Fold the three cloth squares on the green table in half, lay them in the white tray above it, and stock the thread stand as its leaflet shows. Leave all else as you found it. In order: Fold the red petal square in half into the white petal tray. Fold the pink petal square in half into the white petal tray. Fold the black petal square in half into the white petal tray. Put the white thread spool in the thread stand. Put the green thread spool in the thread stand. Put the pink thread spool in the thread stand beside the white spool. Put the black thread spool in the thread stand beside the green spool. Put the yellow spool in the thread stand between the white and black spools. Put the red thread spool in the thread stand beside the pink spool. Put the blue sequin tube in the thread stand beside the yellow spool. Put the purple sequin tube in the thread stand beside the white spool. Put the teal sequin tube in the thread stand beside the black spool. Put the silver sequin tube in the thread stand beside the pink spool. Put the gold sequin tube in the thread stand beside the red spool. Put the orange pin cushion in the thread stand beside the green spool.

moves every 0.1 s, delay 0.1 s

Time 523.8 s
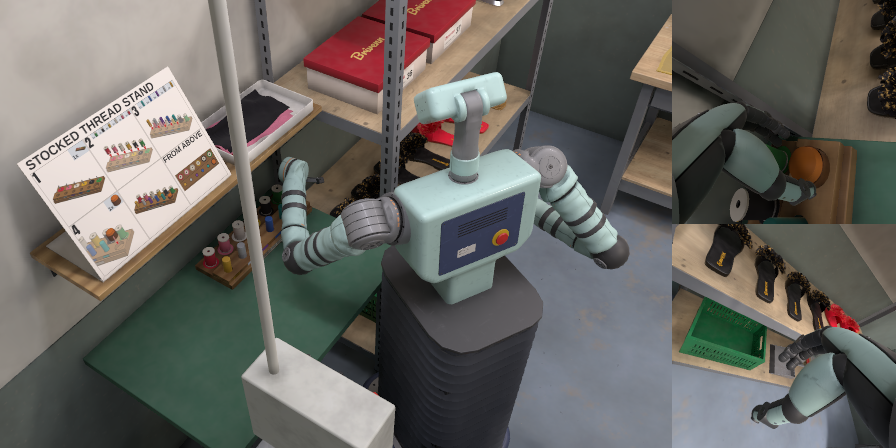C545 R610889626500600500455500589055t513505605i518573605m503573606e668836550 L457870648500600500524500403055t512495604i518427606m503427606e466842553

L501482485500495500500t500502500
L502487477500492500500
L503491471500489500500
L504492467499487499500
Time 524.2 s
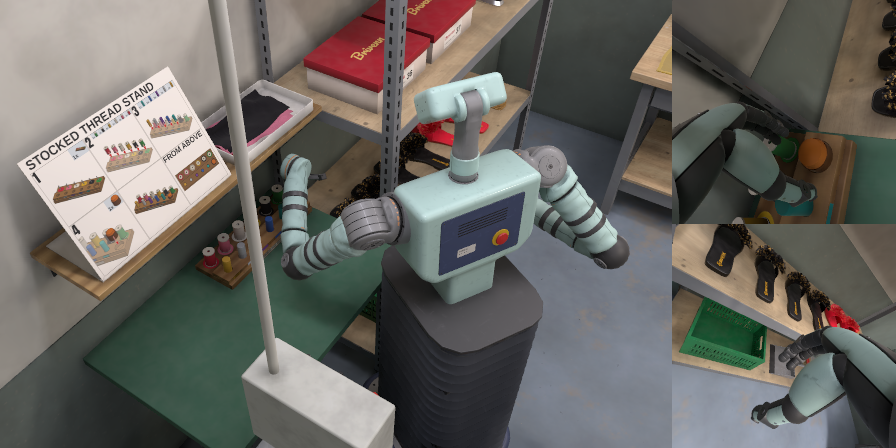C545 R610889626500600500455500589055t513505605i518573605m503573606e668836550 L457863640500600501533501406059t512496604i518424606m503425606e466843549

L504493466499487499500
L503494466499487500500
L503495466499486500500
L501496468500486500500
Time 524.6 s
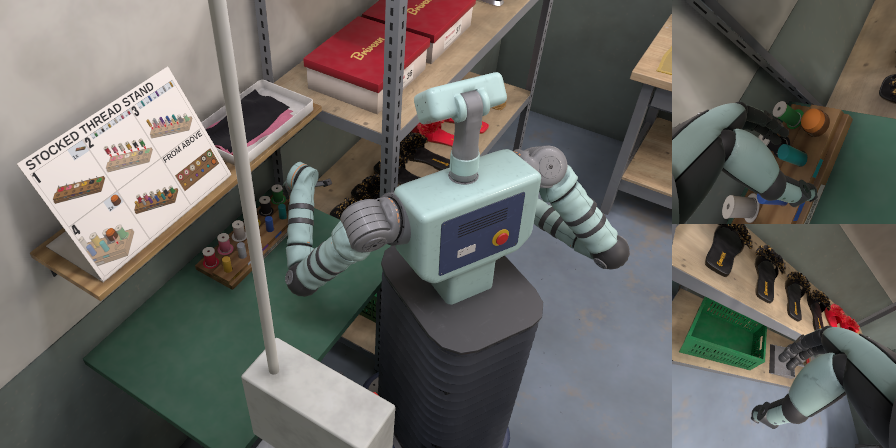C545 R610889626500600500455500589055t513505605i518573605m503573606e668836550 L458860625501600500551500414059t512497604i518424606m503425606e468848540

L499497469500487500500
L498498469499487500500
L497499470499486500500
L497499470499486500500
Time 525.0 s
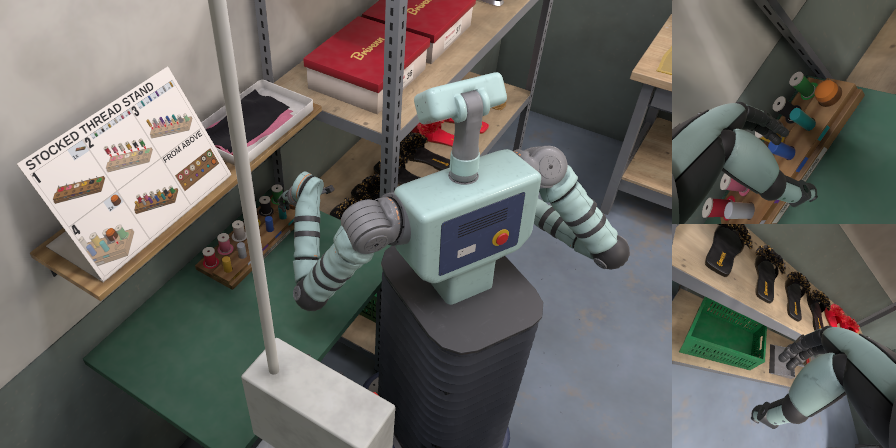C545 R610889626500600500455500589055t513505605i518573605m503573606e668836550 L458860612501600501568500427059t512497604i518424606m503425606e474852531

L497499470499487500500
L497499471499487500500
L497499471499487500500
L497499472499487500500
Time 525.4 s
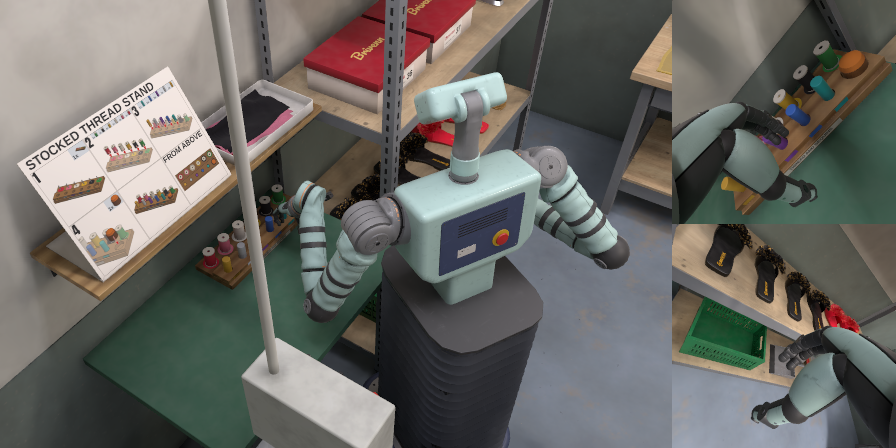C545 R610889626500600500455500589055t513505605i518573605m503573606e668836550 L456859599501600501581500442059t512497604i518424606m503425606e481855524

L498499475500489500500e513504488
L498499481500492500500e508502490
L499500488499494500500
L499499495
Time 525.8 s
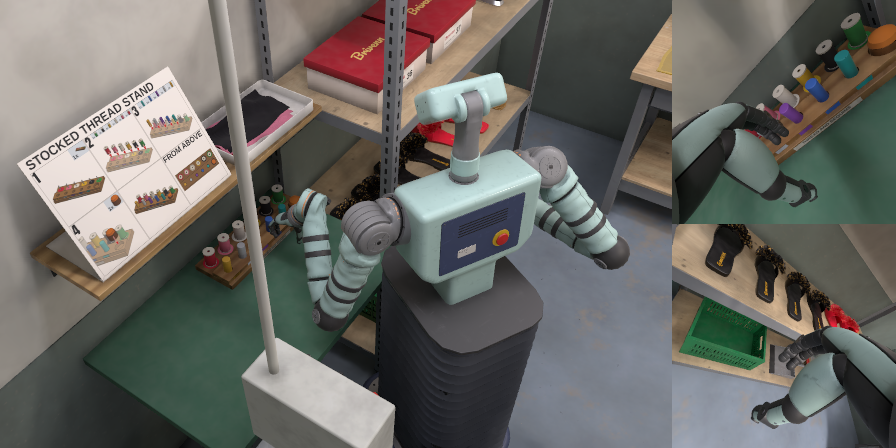C545 R610889626500600500455500589055t513505605i518573605m503573606e668836550 L455859589501600501589500454059t512497604i518424606m503425606e486857518

L500499499
hold
hold
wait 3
L499500500
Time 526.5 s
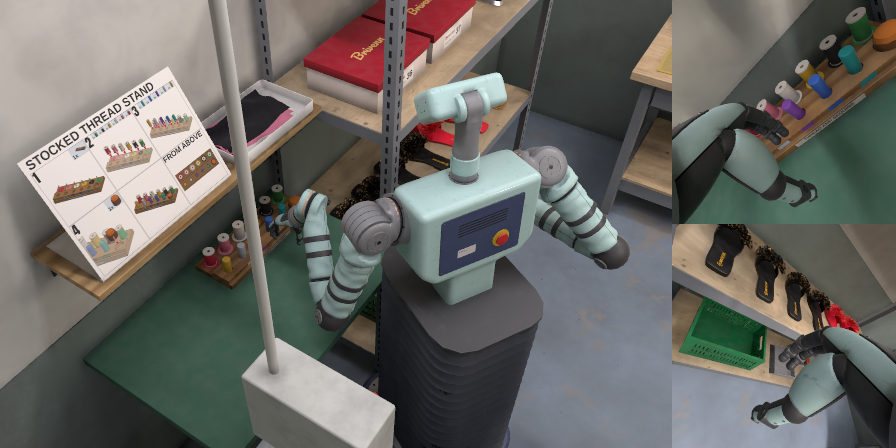C545 R610889626500600500455500589055t513505605i518573605m503573606e668836550 L455859589501600500590499456059t512497604i518424606m503425606e487858519

hold
L500499500
hold
hold
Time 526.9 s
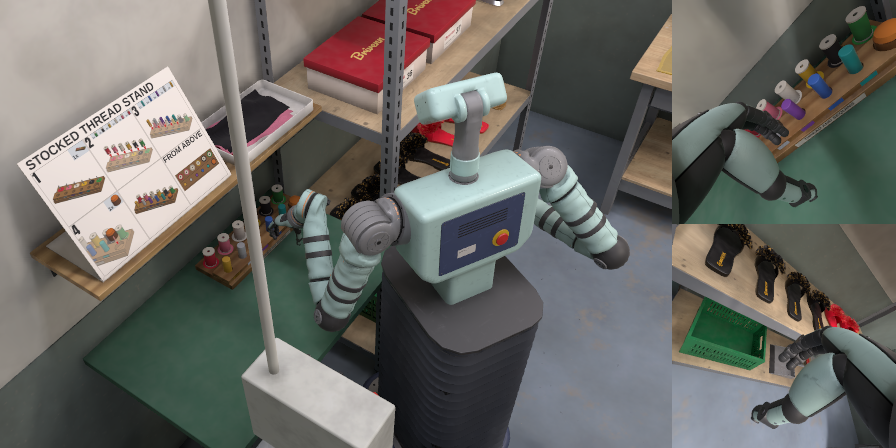C545 R610889626500600500455500589055t513505605i518573605m503573606e668836550 L454860589501600500590499456059t512497604i518424606m503425606e487857518

hold
hold
hold
hold
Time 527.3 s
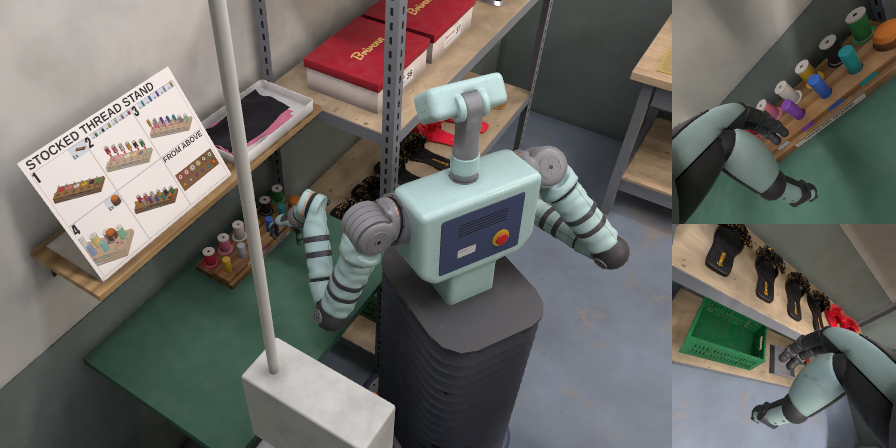C545 R610889626500600500455500589055t513505605i518573605m503573606e668836550 L454860589501600500590499456059t512497604i518424606m503425606e487857518

hold
hold
hold
hold
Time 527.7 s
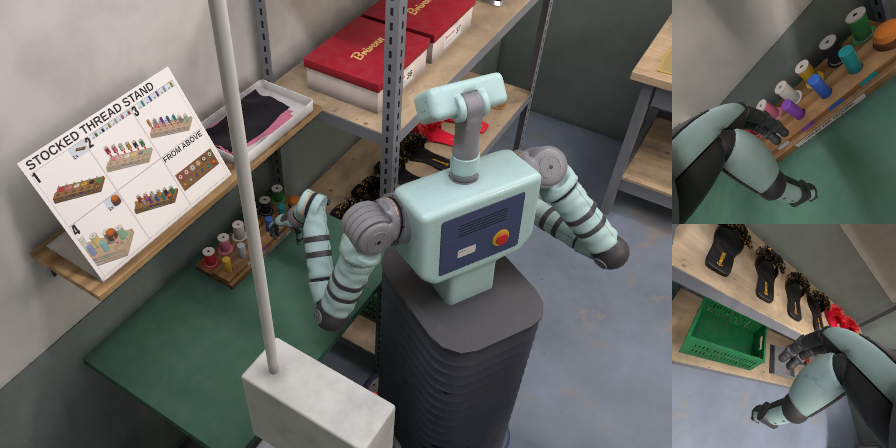C545 R610889626500600500455500589055t513505605i518573605m503573606e668836550 L454860589501600500590499456059t512497604i518424606m503425606e487857518

done
